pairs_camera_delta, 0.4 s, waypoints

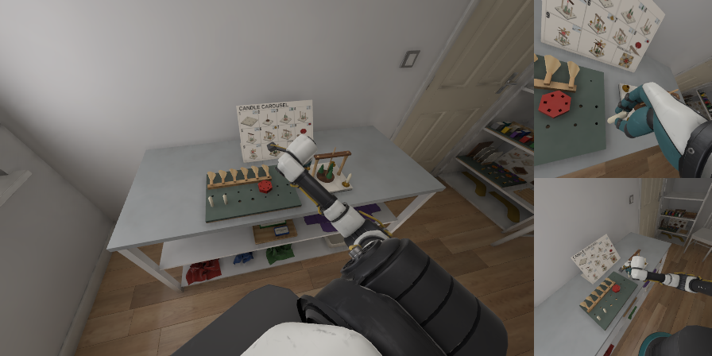R 120 -24 758, -2 70 71, 29 -68 67, 6, tips 15 35 124, 24 56 125, 7 56 125, -9 40 59, -21 40 53. Base. Head -36 45. Camera 683, 1 -69 -72

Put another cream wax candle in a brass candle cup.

position x=+108 y=+2 z=+33 rotation rx=-0.2 ry=+17.5 rz=+18.4 grip=-6 thumb thumb_x=+1 thumb_y=+10 thumb_z=-3 index index_x=-1 index_y=-5 index_z=-2 middle middle_x=+0 middle_y=-4 middle_z=-2 ring ring_x=-1 ring_y=+1 ring_z=-2 little little_x=+0 little_y=+1 little_z=-1 | base forward=+0 left=+0 turn_left=+0.0
